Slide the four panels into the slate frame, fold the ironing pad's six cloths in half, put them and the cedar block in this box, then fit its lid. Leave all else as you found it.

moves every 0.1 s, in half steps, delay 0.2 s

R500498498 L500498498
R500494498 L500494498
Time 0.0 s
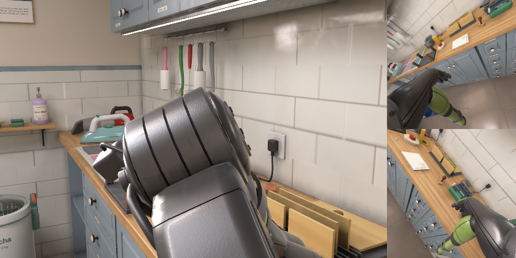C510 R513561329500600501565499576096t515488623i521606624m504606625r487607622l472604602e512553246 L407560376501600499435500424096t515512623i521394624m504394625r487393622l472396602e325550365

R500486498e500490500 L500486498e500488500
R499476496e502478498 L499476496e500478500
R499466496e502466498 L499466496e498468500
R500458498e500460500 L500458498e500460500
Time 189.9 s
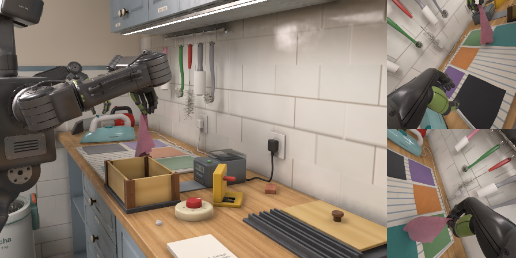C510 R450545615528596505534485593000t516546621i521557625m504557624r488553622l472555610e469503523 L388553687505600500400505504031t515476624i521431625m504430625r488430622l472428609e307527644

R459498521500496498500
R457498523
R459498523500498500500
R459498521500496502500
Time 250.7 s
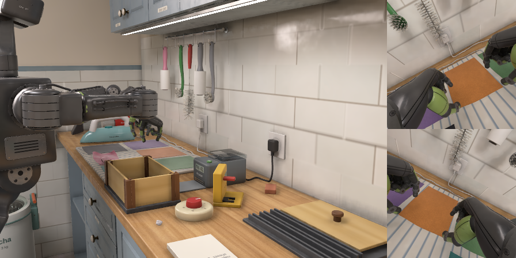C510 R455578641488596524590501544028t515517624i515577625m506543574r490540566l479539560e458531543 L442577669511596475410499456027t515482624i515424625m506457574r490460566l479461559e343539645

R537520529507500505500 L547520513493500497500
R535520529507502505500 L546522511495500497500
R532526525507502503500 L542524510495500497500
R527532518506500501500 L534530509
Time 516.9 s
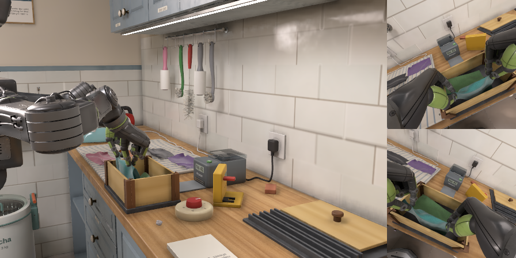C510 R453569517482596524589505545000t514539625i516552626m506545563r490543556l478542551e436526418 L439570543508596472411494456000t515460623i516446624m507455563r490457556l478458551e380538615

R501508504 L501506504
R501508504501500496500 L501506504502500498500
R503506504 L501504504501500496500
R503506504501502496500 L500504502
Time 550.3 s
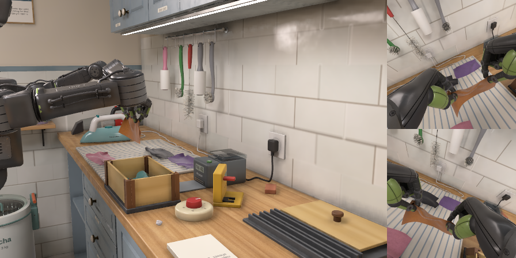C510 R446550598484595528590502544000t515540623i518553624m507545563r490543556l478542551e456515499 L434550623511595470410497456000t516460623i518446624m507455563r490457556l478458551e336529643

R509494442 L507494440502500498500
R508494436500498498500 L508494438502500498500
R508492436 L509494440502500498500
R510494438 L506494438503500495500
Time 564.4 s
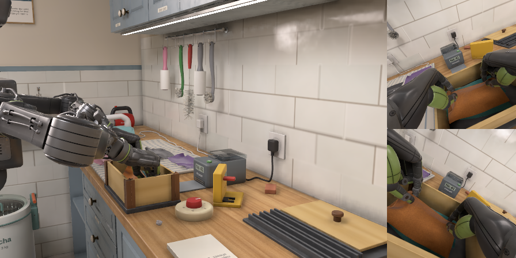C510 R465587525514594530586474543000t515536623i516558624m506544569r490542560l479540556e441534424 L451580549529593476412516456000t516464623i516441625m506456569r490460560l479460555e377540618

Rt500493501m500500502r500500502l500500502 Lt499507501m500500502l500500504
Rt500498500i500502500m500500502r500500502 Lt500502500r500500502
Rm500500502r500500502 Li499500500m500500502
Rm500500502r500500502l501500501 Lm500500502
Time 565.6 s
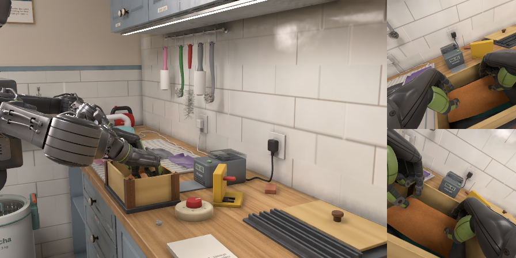C510 R465587525514594530586474543014t515526624i515568626m506544574r490540566l478540559e441534424 L451580549529593476411516456014t515474624i515432626m506457574r490460566l479461560e377540618

R498462502499500506500 L497472505501500504500
R498456502498500511500 L497466507501500506500
R499450504498500512500e504476501 L498462511499498508500
R497448505496498515500 L496462513500498510500
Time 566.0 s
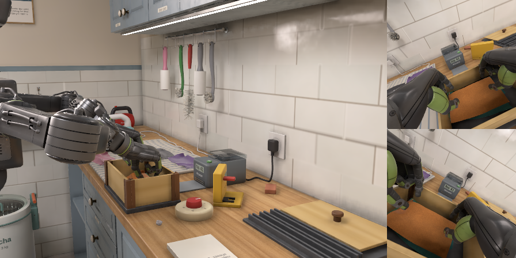C510 R465581525509595529588479543014t515526624i515568626m506544574r490540566l478540559e441532424 L451575550526594476411513456014t515474624i515432626m506457574r490460566l479461560e377536618

R495448505496498515500 L496464515500500510500
R495454505498500514500 L496470515499500508500
R495460505498500512500 L496474513501500506500
R495470505497500509500 L495480509501500504500
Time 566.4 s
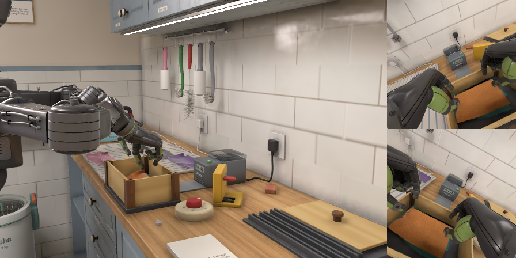C510 R464569526497596527589490544014t515526624i515568626m506544574r490540566l478540559e443528425 L450567553519595476411506455014t515474624i515432626m506457574r490460566l479461560e377531619

R496478503499500504500 L495486505501500504500
L496492503
R498496500
R498498500500500500500
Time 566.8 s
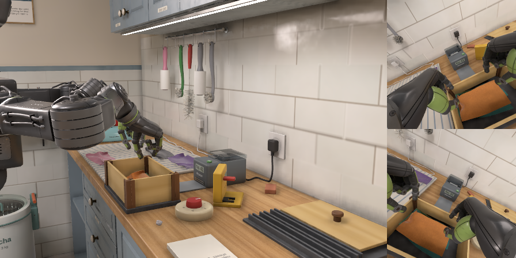C510 R464565527493596526590495544014t515526624i515568626m506544574r490540566l478540559e443526426 L450564554516596476410504456014t515474624i515432626m506457574r490460566l479461560e377529619

hold
R496496503 L496498503
R491496509 L491498509
R485496519 L487498518498500500500e486496514
R477496532 L478498530e476494526
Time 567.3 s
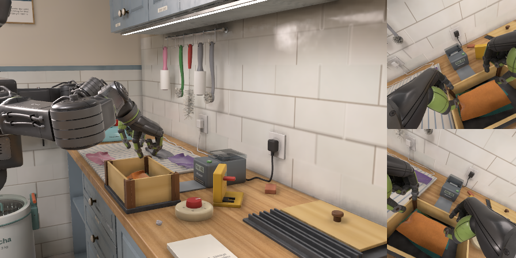C510 R464565527493596526590495544014t515526624i515568626m506544574r490540566l478540559e444526427 L450564554516596476410504456014t515474624i515432626m506457574r490460566l479461560e377529619

R470498543500500502500t500499500i500501500 L470496541t500501500i500500499
R464496552 L462498553
R459492561500500502500e537488569 L459494561498500502500i500499500
R456496566 L455498564t500501500
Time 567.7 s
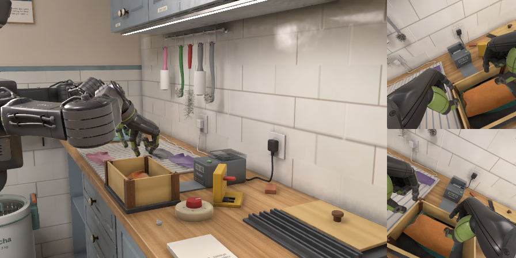C510 R459564534492596526590496544015t515526624i515568626m506544574r490540566l478540559e450527437 L445564561516596476411503455015t515474624i515433625m506457574r490460566l479461560e369529627

R455496564500500502500t501499500 L457496563i500499500
R455496562 L457498562
R455494564500500502500t500499500i500501500 L457496562498500502500t500501500i500499500
R455494564 L457496562
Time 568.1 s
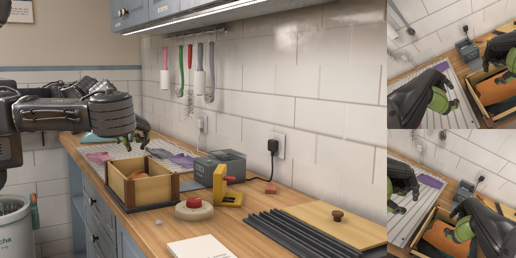C510 R450564549490596526590497544016t515525624i515569626m506544574r490540566l478540559e457525454 L436563576515596475411502455016t515475624i515432625m506456574r490460566l479461560e355530636

R457496563500500502500t500499500i500501500 L457496563498500502500t500501500i500499500e425496528
R457496563t500499500 L457496562i500499500
R457496563500500502500i500501500 L457498562t500501500
R455500562 L457502560498500502500
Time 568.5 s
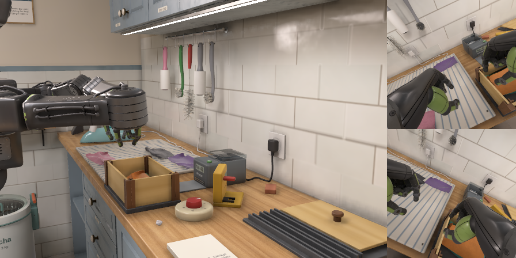C510 R440563565489596526590498544018t515524624i515569626m506544574r490540566l478540559e460523474 L426563591514595474411500455017t515476624i515431625m506456574r490460566l479461560e339529642

R455502560502500502500 L457504560
R457508560 L455508558
R457512560500498502500 L455512558
R457514560 L457514558500500502500
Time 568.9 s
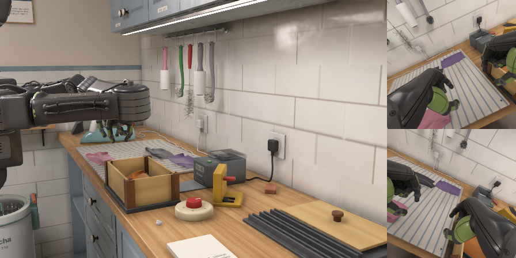C510 R431564577487596527590500544018t515524624i516570626m506544574r490540566l478540559e458524492 L418564603513595473411499455018t515476624i515430625m506456574r490460566l479461560e322531645

R457514558500500500500 L456514556
R456514556 L456514556
R458514557 L456514556
R458514557 L456512556500500502500
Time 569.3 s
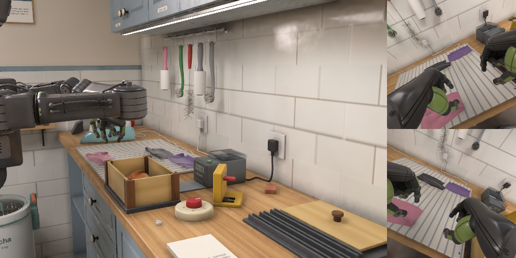C510 R421568592487596526589501545018t515524624i516570626m506544574r490540566l478540559e453525509 L407568618512595473411499455018t515477624i515430625m506456574r490460566l479461560e306531644

R457514558500500502500 L456514556
R458514557 L456514556
R458514557 L456514556
R460518553 L460518551498500500500
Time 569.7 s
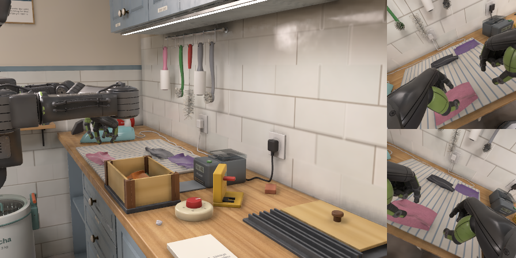C510 R413571604486596525589501545018t515524624i516570626m506544574r490540566l478540559e445527523 L399571629512595473411498455018t515477624i515430625m506456574r490460566l479461560e293531641

R465524546 L464526544
R478534530 L476534528500500502500
R490540514 L488538512
R496534503 L495532505
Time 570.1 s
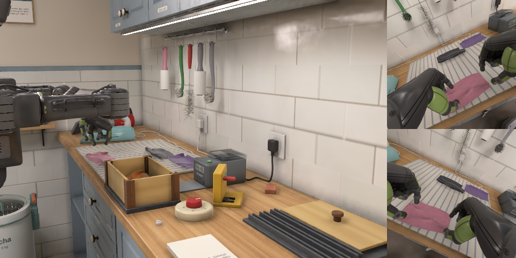C510 R404577616486596525589501545018t515524624i516570626m506544574r490540566l478540559e437529532 L390578641511595471411497455018t515477624i515430625m506456574r490460566l479461560e286530638

R498522498 L498524500
R498510498 L498512498
hold
hold
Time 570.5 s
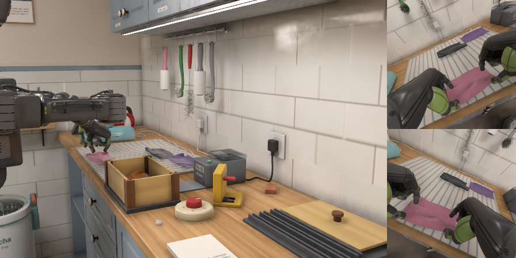C510 R404583617486596526589501545018t515524624i516570626m506544574r490540566l478540559e436532533 L389583642511595472411497455018t515477624i515430625m506456574r490460566l479461560e286531638

hold
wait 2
R501498496 L501496496
R503498493 L503496493
L503496493
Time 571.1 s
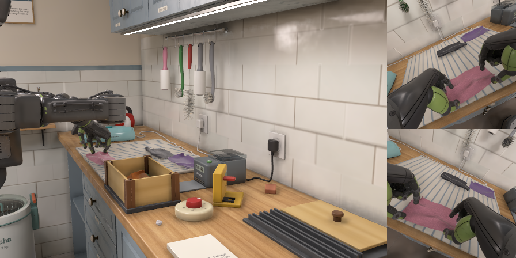C510 R404583617486596526589501545018t515524624i516570626m506544574r490540566l478540559e436532533 L389583642511595472411497455018t515477624i515430625m506456574r490460566l479461560e286531638

hold
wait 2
R499500496 L499500496
R499504496i500499500 L497506496
R499512496500498502500 L497512496
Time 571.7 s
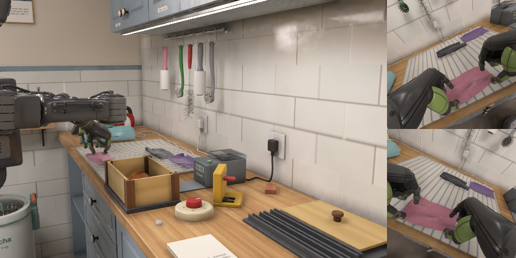C510 R404583617486596526589501545018t515524624i516570626m506544574r490540566l478540559e436533532 L390583642511595472411497455018t515477624i515430625m506456574r490460566l479461560e286531638

R500516498500496502500t500501500i500499500 L497516496
R500520498500496500500e500522498 L497522496
R499522496500496500500i500499500e498530498 L497526494
R499522496t500505499i500494499m500500499e499526496 L497524494
